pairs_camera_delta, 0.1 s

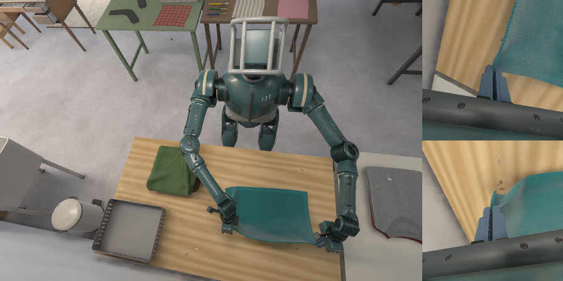R 86 415 1007, 11 69 72, 17 -73 67, 3. L 475 455 931, -11 67 73, 5 -73 68, 3. Base. Camera 2035, -11 -43 -90

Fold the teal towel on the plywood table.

R: position x=+0 y=-15 z=-7 rotation rx=+0.1 ry=+0.1 rz=+0.0 grip=-1 | L: position x=+1 y=-16 z=-5 rotation rx=+0.1 ry=+0.0 rz=+0.0 grip=-3
